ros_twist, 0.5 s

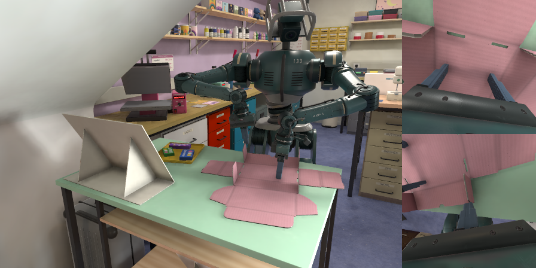R 318 -129 88, 0 19 -98, 1 -98 -19, 0. L 440 32 16, 0 -8 -100, 100 1 0, 92. Base. Camera 1531 104 484, -90 -34 -28, -34 94 -2

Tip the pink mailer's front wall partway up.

right_twist: {linear: {x: 0.156, y: 0.001, z: -0.025}, angular: {x: 0.00, y: 0.00, z: 0.00}}
right_gripper: {position: 0.000}
left_twist: {linear: {x: 0.000, y: 0.001, z: 0.000}, angular: {x: 0.00, y: 0.00, z: 0.00}}
left_gripper: {position: 0.092}
cmd_vel: {linear: {x: 0.000, y: 0.000}, angular: {z: 0.000}}
